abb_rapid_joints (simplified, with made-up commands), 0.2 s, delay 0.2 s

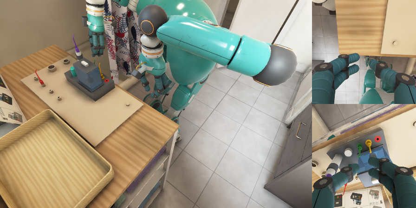R joints 134 55 -73 116 103 -94 8, 428 -47 1023, 23 -1 -97, 11 99 2, 15, tips 0 -17 146, 12 16 147, -12 16 147. L joints 127 95 -74 127 -62 97 -15, 374 263 1015, -1 0 -100, 22 -98 0, 17, tips 0 18 146, 12 -16 147, -12 -16 146. Torso joints 387. Base. Camera 646 604 1451, -43 -49 -76, -78 62 4
T_ROB_R: MoveAbsJ [133.7,54.9,-72.8,116.3,103.0,-93.5,8.5], v10, fine, tool0;
T_ROB_R: g_MoveTo 15.3;
T_ROB_R: Set_thumb [0.0,-16.8,145.6];
T_ROB_R: Set_index [11.5,15.7,146.6];
T_ROB_R: Set_middle [-11.5,15.6,146.7];
T_ROB_L: MoveAbsJ [127.2,95.4,-73.7,126.9,-62.0,97.0,-15.5], v10, fine, tool0;
T_ROB_L: g_MoveTo 16.9;
T_ROB_L: Set_thumb [0.0,17.7,145.6];
T_ROB_L: Set_index [11.5,-16.2,146.7];
T_ROB_L: Set_middle [-11.5,-16.4,146.2];
Set_torso [386.7];
Set_base [0.0,0.0,0.0];

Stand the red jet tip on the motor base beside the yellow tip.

T_ROB_R: MoveAbsJ [131.4,59.4,-74.1,102.8,99.9,-95.6,-7.8], v300, fine, tool0;
T_ROB_R: Set_thumb [0.0,-16.2,145.5];
T_ROB_R: Set_index [11.5,15.8,146.5];
T_ROB_R: Set_middle [-11.5,15.7,146.7];
T_ROB_L: MoveAbsJ [127.2,95.4,-73.7,126.9,-62.1,97.0,-15.5], v10, fine, tool0;
T_ROB_L: g_MoveTo 17.3;
T_ROB_L: Set_thumb [0.0,17.9,145.7];
T_ROB_L: Set_index [11.5,-16.1,146.7];
T_ROB_L: Set_middle [-11.5,-17.0,146.2];
Set_base [-0.1,0.0,0.0];
